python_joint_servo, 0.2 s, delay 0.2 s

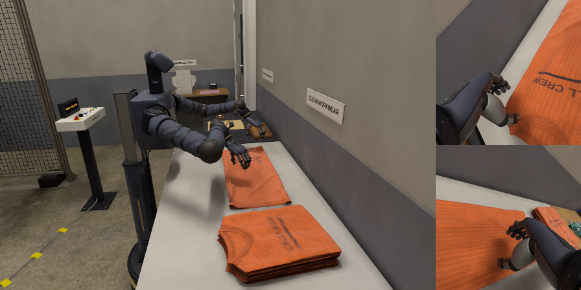R joints 75 41 -88 131 -139 107 -61, 454 -151 922, 6 7 -100, 83 -56 1, 60, tips 15 9 125, 21 84 126, 4 84 125, -13 85 122, -27 87 110. L joints 51 50 -48 104 61 -68 15, 570 209 926, -1 -3 -100, -88 48 -1, 60, tips 15 -9 124, 21 -84 125, 4 -84 125, -13 -84 121, -28 -86 109. Torso joints 680. Base. Camera 371 -1380 1499, -2 93 -36, 100 0 -5
right.servo_j([1.304, 0.720, -1.536, 2.279, -2.430, 1.865, -1.065])
right.gripper.move(0.060)
right.move_thumb(0.015, 0.009, 0.125)
right.move_index(0.021, 0.084, 0.126)
right.move_middle(0.004, 0.084, 0.125)
right.move_ring(-0.013, 0.085, 0.122)
right.move_little(-0.027, 0.087, 0.110)
left.servo_j([0.884, 0.872, -0.837, 1.819, 1.067, -1.183, 0.260])
left.gripper.move(0.060)
left.move_thumb(0.015, -0.009, 0.124)
left.move_index(0.021, -0.084, 0.125)
left.move_middle(0.004, -0.084, 0.125)
left.move_ring(-0.013, -0.084, 0.121)
left.move_little(-0.028, -0.086, 0.109)
torso.move(0.680)
base.move(0.000, 0.000, 0.000)

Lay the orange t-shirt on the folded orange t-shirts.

right.servo_j([1.392, 0.591, -1.635, 2.256, -2.322, 1.967, -0.759])
right.move_index(0.021, 0.085, 0.126)
right.move_ring(-0.013, 0.084, 0.122)
left.servo_j([0.947, 0.748, -0.872, 1.720, 1.149, -1.188, 0.089])
left.move_ring(-0.013, -0.085, 0.121)
torso.move(0.678)
